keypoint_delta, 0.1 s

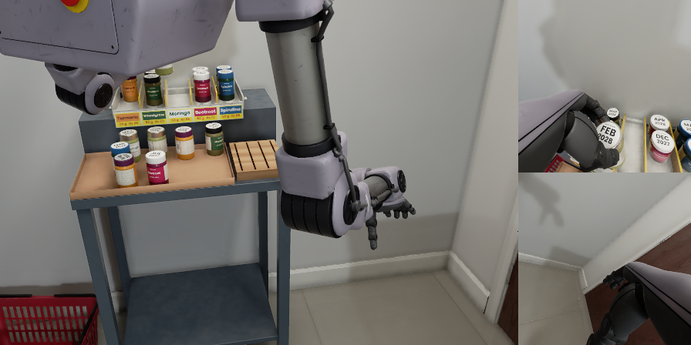R 284 624 923, 27 96 5, 55 -20 81, 96, tips 15 -12 123, 26 105 124, 5 106 125, -16 106 122, -40 102 103. L -283 261 1319, 29 91 30, 73 -1 -68, 43, tips 15 -17 124, 23 -75 125, 5 -75 125, -12 -43 56, -28 -40 51. Base. Camera 1365, -1 45 89, 100 2 0

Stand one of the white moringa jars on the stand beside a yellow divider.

R500500500499500500500500500 L512512546488500515508500492t501485498i499507499m500508498r500500500l500500501 B500500500
